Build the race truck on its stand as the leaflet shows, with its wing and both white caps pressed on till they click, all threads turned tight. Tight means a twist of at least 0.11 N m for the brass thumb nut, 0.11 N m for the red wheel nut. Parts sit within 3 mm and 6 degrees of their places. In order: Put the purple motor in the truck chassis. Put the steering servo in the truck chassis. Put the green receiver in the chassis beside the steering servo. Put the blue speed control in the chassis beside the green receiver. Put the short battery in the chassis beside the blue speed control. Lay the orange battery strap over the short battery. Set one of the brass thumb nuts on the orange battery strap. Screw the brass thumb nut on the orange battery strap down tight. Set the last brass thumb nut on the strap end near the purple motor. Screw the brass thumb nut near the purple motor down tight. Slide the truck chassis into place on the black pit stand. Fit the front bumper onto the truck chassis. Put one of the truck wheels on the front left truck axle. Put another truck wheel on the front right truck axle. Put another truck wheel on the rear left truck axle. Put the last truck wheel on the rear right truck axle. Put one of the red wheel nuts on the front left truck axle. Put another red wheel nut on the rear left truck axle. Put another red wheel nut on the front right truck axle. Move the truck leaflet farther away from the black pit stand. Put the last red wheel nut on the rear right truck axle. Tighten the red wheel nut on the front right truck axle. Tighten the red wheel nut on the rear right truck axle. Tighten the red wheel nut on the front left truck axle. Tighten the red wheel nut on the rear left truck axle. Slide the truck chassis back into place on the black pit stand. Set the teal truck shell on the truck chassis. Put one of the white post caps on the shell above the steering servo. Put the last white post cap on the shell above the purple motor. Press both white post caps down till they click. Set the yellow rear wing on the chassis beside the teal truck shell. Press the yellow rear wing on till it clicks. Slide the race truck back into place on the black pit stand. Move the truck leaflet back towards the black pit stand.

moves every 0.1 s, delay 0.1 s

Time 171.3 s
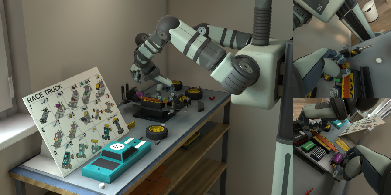C520 R493653728522598496449507414015t514520591i514559591m505537562r492534555e564599743 L519662697500600501401500488023t513479604i520443605m505443605r491466555e521573642

Lt500496500i500506500m500504500
Lt500496500i500506500m500504500
Lt500497500i500501499m500504500
Lt500501500i499500499m500505500
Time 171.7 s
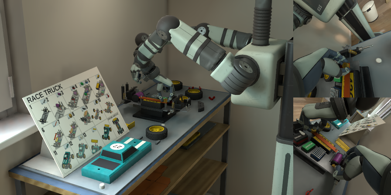C520 R493653728522598496449507414015t514520591i514559591m505537562r492534555e564599743 L519662697500600501401500488014t513475605i521449606m505447605r491466555e521573642

Lt500494499i499505499m500502499
Lt501488496i498509498m500504497r500500497
Lt501486496m500505497
Lt501486495i498509497m499506497
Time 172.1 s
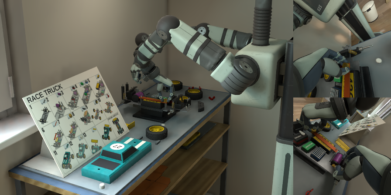C520 R493653728522598496449507414015t514520591i514559591m505537562r492534555e564599743 L519662696500600501401500488012t513473604i520450606m505448605r491466554e521573642

L501499500500503500500t501487496r500500498
L501499500500510501500r500500498
L501499500500518501500r500500498
L501499500500524500500
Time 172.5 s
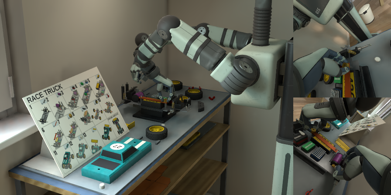C520 R493653728522598496449507414015t514520591i514559591m505537562r492534555e564599743 L519662696500600501400500501011t513473604i520451606m504449604r491466551e522573646

L500499500500527500500r500499498
L500499499500529500500
L500499499500529500500t498487496i499510497m501506498r500499498
L500499499500529500500t497486495i498511496r500499498
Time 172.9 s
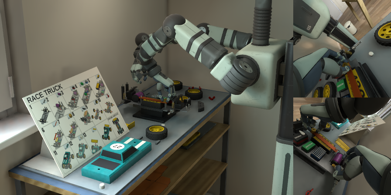C520 R493653728522598496449507414015t514520591i514559591m505537562r492534555e564599743 L519662697501600501407500536010t516472604i520450606m504449604r491465549e527574654

L500500499500527500500t496484494i498512496m500508497
L501500500500522500500t496484493r500499499
L501499500500515500500
Lt494485494i498509496m501508496
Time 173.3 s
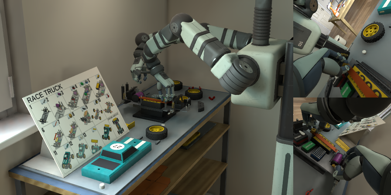C520 R493653728522598496449507414015t514520591i514559591m505537562r492534555e564599743 L518662696502600501426501567007t518470603i520452606m504449605r491464547e535575665

hold
hold
Lt496492497i499505498m500504498
Lt500499500i500500501m499500500
Lt500501500i500499500
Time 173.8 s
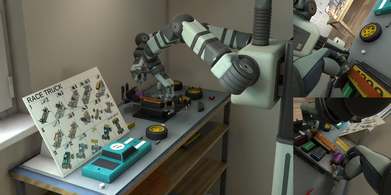C520 R493653728522598496449507414015t514520591i514559591m505537562r492534555e564599743 L518662697502600501426501568008t518470604i520452605m504449605r491464547e535575665

Lm500499500
Lt499501500i500500499m500499500
Lt499501500i500499500m500498500
Lt498505500i499495500m500495500
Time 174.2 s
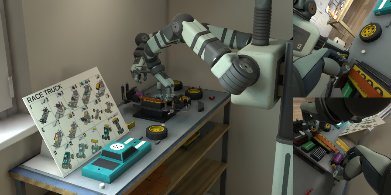C520 R493653728522598496449507414015t514520591i514559591m505537562r492534555e564599743 L518662697501600501426501568011t519472604i521450606m504447605r491464547e535574665

Lt496508500i500491499m501494500r500501504
Lt495506500i499493499m501496500r500502505
Lt496502500i500497500m501499500r500502506
Lt498500501r500501504
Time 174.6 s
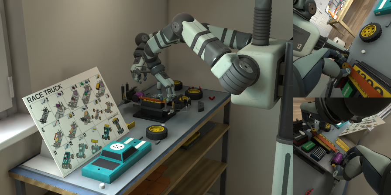C520 R493653728522598496449507414015t514520591i514559591m505537562r492534555e564599743 L519662697501600501426501568024t514479604i520442605m505442605r491465551e535574665

Lr500500503
Lr500500502
Lt499500500
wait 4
L501500498
hold
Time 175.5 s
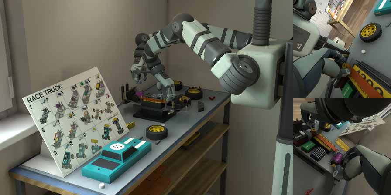C520 R493653728522598496449507414015t514520591i514559591m505537562r492534555e564599743 L519662697501600501426501568024t513479605i520442605m505443605r491466555e535574665

hold
hold
L501499500500491501500
L502499500500481501500m501499501
L501499499500472501500
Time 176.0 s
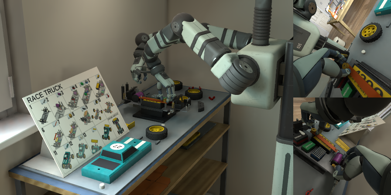C520 R493653729522598496449507414015t514520591i514559591m505537562r492534555e564599743 L519662697501600501421500561024t513479605i520442605m505443605r491466555e533574662

L501500499501466500500
L501500499501463500500
L501499499500463500500m499500500
L501499500500469500500e482500470
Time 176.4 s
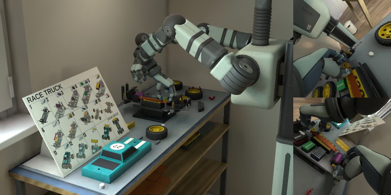C520 R493653728522598496449507414015t514520591i514559591m505537562r492534555e564599743 L519662697500600501402500518024t513479605i520442605m506442606r491466555e524573650

L502499500500475500500
L502499499500486500500
hold
hold
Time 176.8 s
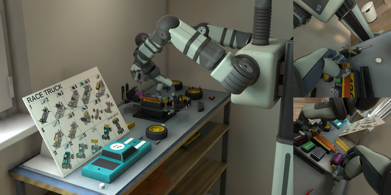C520 R493653728522598496449507414015t514520591i514559591m505537562r492534555e564599743 L519662697500600500401500488024t513479605i520442605m505442606r491466555e520573642

hold
hold
Lt500498500i500502500m500503500
Lt500495500i500505500m500506500
Lt500495500i500505500
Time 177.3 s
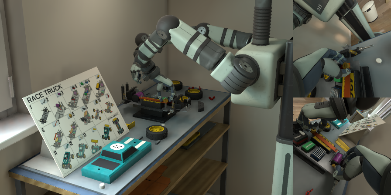C520 R493653728522598496449507414015t514520591i514559591m505537562r492534555e564599743 L519662697500600500401500488022t513478605i520444605m505444606r491466555e521573643

Lt500495500i500505500m500506499
Lt500500499i500505500m500506500
Li500505500m500501500
Lt500494498i499502499m500502498
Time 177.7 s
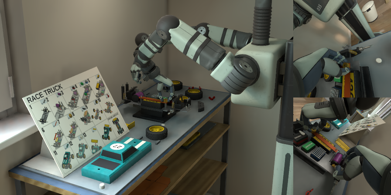C520 R493653728522598496449507414015t514520591i514559591m505537562r492534555e564599743 L519662697500600500401500488014t512476604i521450606m505449606r491466555e521573643

L500500500t501485496i499504498m500505497r500500498
Lt502483496i499505498m500507497
Lt502486496i499506498r500500498
L501499499500501500500m500507497r500500498
L501499499500507500500r500500498
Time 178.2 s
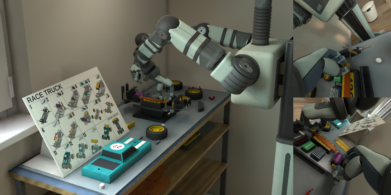C520 R493653728522598496449507414015t514520591i514559591m505537562r492534555e564599743 L519662697500600500401500488011t512473604i521449605m505449605r491466553e520573643

L501500499500514501500r500500498
L501500499500521501500
L501500499500526500500i498507498r500500498
L501500499500528500500t500486495i498508497m500508496r500500498
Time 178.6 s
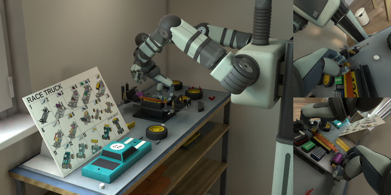C520 R493653728522598496449507414015t514520591i514559591m505537562r492534555e564599743 L519662697499600501401499511011t515472604i520449605m505450605r491466551e524573650

L501499498500529500500t498484494i498509496r500499498
L500499498500529500500t497482493i498511496m500508496r500499498
L500499497499528500500r500499498
L500499497500524500500t494483494
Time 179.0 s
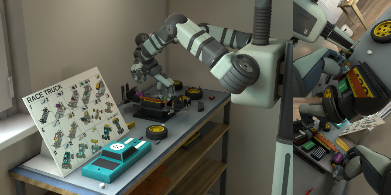C520 R493653729522598496449507414015t514520591i514559591m505537562r492534555e564598743 L519662697500600501413500550009t518471604i520448605m505451605r491465548e532574661

L499499497500519500500t492483494r500499499
L499499496500511500500
hold
Lt489484493m500506497
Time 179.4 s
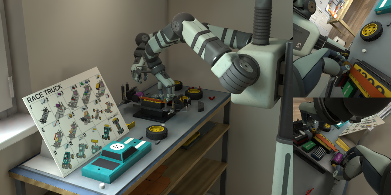C520 R493653729521598496449507414015t514520591i514559591m505537562r492534555e564599743 L519662697501600501427500568009t519471604i519448605m505452604r491464547e536574665

hold
Lt494488496i499509497m500504498
Lt497496499i500503499m501501499
Lt501500500i500499500m501500500
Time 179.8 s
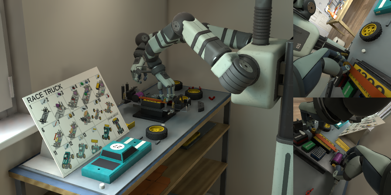C520 R493653729522598496449507414015t514520591i514559591m505537562r492534555e564599743 L519662697501600501427500568010t520472604i520447606m504452605r491464547e536574665

Lt500501500m501499500
Li500499500m500498500
Lt499501500i500499500
L499499497t499503500i500497500m500496500
Lt497506500i500496500m500493500r500501502
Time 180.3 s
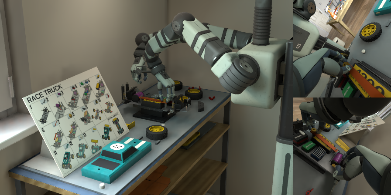C520 R493653728522598496449507414015t514520591i514559591m505537562r492534555e564599743 L519662697501600501427500568015t520474604i520445606m504449605r491464547e536574665

Lt495505500i500497500m501492500r500501504
Lt495503500i500499500m501495500r500501504
Lt496501500m501499500r500501505
Lr500501504
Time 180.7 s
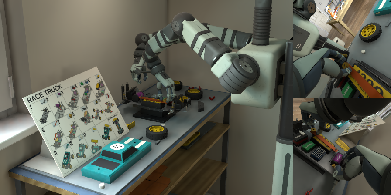C520 R493653728522598496449507414015t514520591i514559591m505537562r492534555e564599743 L519662697501600501426500568024t514479604i520442606m505442605r491465552e536574665

Lm500500501r500501503
Lr500500502
Lt499500500
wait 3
L501498499
L501490499
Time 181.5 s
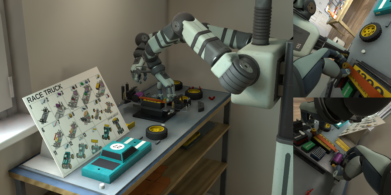C520 R493653728522598496449507414015t514520591i514559591m505537562r492534555e564599743 L519662697501600501426500568024t513479604i520443606m505443606r491466555e536574665

L501481499
L501476499
L501476499
L501485499
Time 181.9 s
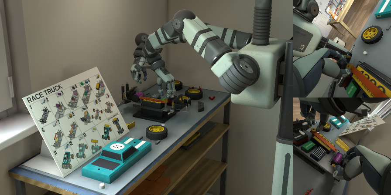C520 R493653728522598496449507414015t514520591i514559591m505537562r492534555e564599743 L519654697501600501427500568024t513479604i520443606m505443606r491466555e536570662

hold
hold
hold
Rt500500501i500501502m500500501
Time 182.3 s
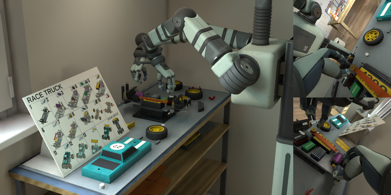C520 R493653728522598496449507414015t514520591i514559591m505537562r492534555e564599743 L519652697501600501426500568024t513479604i520443606m505443606r491466555e536569662

Rt501495507i500507509m499500510 L501499499
Rt500485512i501519513m499509527
Rt501476511i503525509m499533538
Rt500476505i506520503m501550530
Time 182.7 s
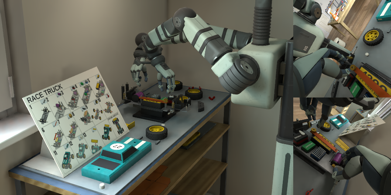C520 R493653728522598496449507414034t514510601i514573604m504540583r492534555e564599743 L519652697501600501426500568024t513479604i520443606m505443606r491466555e536569662

Rt499485501i503508501m501538514
Rt498493499i503504500m501523502
hold
Rm500505500
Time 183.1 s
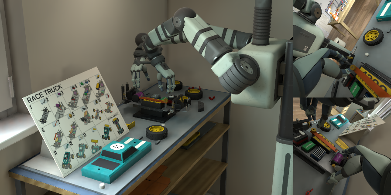C520 R493653728522598496449507414081t513490603i519589604m505588605r492534555e564599743 L519652697501600501426500568024t513479604i520443606m505443606r491466555e536569662

hold
R501496503500502501500t500507501i500497501m500496500
R500491510501507501500t500511501i500493501m500492500
R499487518502511502500t500513501i500491501m500489500
R498487522503515503500t500511500i500491499m500489500
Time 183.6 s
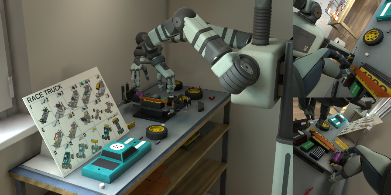C520 R492651731520598495444507418072t513498604i520582607m505583605r492534555e566595745 L519652697501600501426500568024t513479604i520443606m505443606r491466555e536569662

R497488523503517504500t500511500m500489500
R497491522502518504500t500511500m500489500
R498494521502519503500t500506500i500497499m500489500
R498496520503519503500t500505500i500494500m500495500
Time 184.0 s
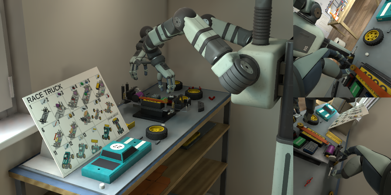C520 R490647741514599494425507434048t513512605i520574605m505569606r492534555e570586746 L519652697501600501426500568024t513479604i520443606m505443606r491466555e536569662

R497498518503518504500t500503500i500491500m500495500
R497501517503517504500t500503500i500495500
R498503518503518503500t500502500i500495500m500497500
R498505517503518503500t500499500i500498500m500499500
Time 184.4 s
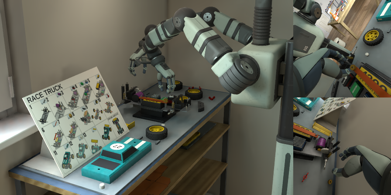C520 R489647749508600495410505456037t513515605i519566605m505563606r492534555e572579745 L519652697501600501426500568024t513479604i520443606m505443606r491466555e536569662

R497510518503518504500t500504499i500498500m500497499
R497517520503518504500t500501500m500499500
R497527520503516503500
R497538521502514502500t500504500i500497500m500498500r500500499
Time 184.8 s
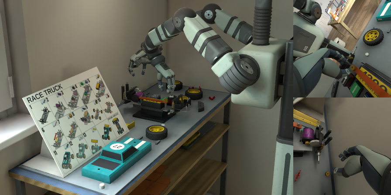C520 R487653758502600497402502480033t513517604i519564605m505561605r492534555e572579744 L519652697501600501426500568024t513479604i520443606m505443606r491466555e536569662

R497542518502510502500t499500500i500498500m500501500r500500501
R498536514501507502500t500499500r500500501
R499524509501504501500
R500510503
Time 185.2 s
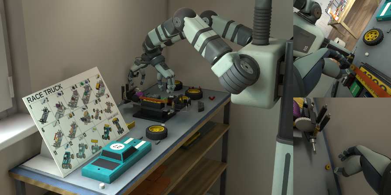C520 R485669765500600499400500494032t512518604i519562605m505562605r492534556e569588746 L519652697501600501426500568024t513479604i520443606m505443606r491466555e536569662

hold
hold
R501499499
hold
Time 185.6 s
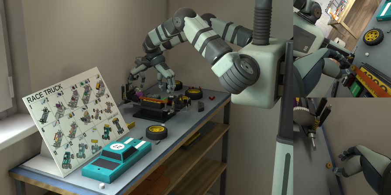C520 R485670766500600499400500494033t513517604i519562605m505562605r492534556e569588746 L519652697501600501426500568024t513479604i520443606m505443606r491466555e536569662

hold
R500499498
hold
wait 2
R501511499
